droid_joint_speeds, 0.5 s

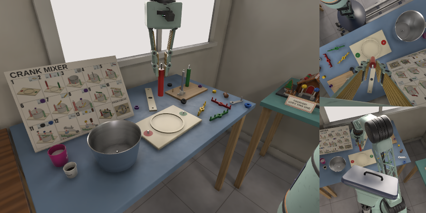R joints -28 28 115 -2 38 -136, 621 306 251, 1 -2 -100, 25 97 -1, 23. Torso joints 150. Base. Camera -10 607 488, 78 -37 -51, -41 -91 3

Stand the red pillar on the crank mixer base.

[-0.29, 0.10, 0.16, 0.03, -0.27, -0.94, 0.92, 0.000, 0.000, 0.000, 0.000]
